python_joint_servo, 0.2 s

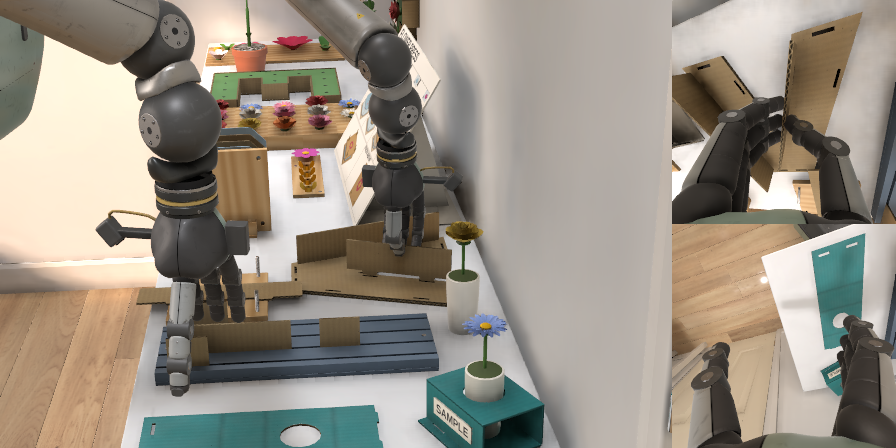R joints -36 135 21 115 -53 22 54, 475 -362 225, 0 0 -100, 0 100 0, 126, tips 0 -75 145, 23 74 147, 0 74 147, -23 74 147. L joints 97 22 -128 72 -65 10 -136, 620 251 68, 1 16 -99, -12 -98 -15, 0, tips 0 8 144, 23 -7 146, 0 -7 146, -23 -7 146. Torso joints 754. Camera 776 -1331 771, -15 91 -39, 99 15 -3
right.servo_j([-0.629, 2.350, 0.364, 2.005, -0.933, 0.378, 0.951])
right.gripper.move(0.126)
right.move_thumb(0.000, -0.075, 0.145)
right.move_index(0.023, 0.074, 0.147)
right.move_middle(0.000, 0.074, 0.147)
right.move_ring(-0.023, 0.074, 0.147)
left.servo_j([1.690, 0.379, -2.227, 1.260, -1.128, 0.179, -2.367])
left.gripper.move(0.000)
left.move_thumb(0.000, 0.008, 0.144)
left.move_index(0.023, -0.007, 0.146)
left.move_middle(0.000, -0.007, 0.146)
left.move_ring(-0.023, -0.007, 0.146)
torso.move(0.754)

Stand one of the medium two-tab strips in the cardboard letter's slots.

left.servo_j([1.680, 0.377, -2.230, 1.251, -1.121, 0.176, -2.370])
left.move_thumb(0.000, -0.011, 0.133)
left.move_index(0.023, 0.005, 0.142)
left.move_middle(0.000, 0.005, 0.141)
left.move_ring(-0.023, 0.004, 0.141)
